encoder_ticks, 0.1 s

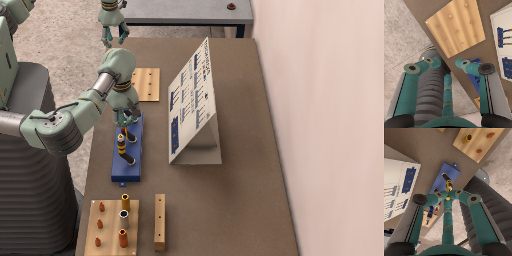R joints 106 32 -93 100 -114 114 31, 488 -137 274, 0 0 -100, -100 0 0, 3, tips 0 -9 145, 8 4 146, -8 5 146. L joints 107 64 -96 117 -118 117 14, 413 329 245, 0 0 -100, 100 0 0, 35, tips 0 26 146, 22 -13 146, -22 -13 146. Torso joints 336. Base. Camera 627 -1221 1375, 5 69 -72, 100 -3 3
3254,2412,995,3190,752,3348,2396,3,0,-9,145,8,4,146,-8,5,146,3268,2776,959,3382,703,3379,2212,35,0,26,146,22,-13,146,-22,-13,146,336,0,0,2048

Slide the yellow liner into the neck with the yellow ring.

3246,2383,1018,3229,757,3350,2465,0,0,2,139,-8,-4,135,8,-4,135,3268,2776,959,3382,703,3378,2212,35,0,25,146,22,-12,146,-23,-12,146,336,0,0,2048
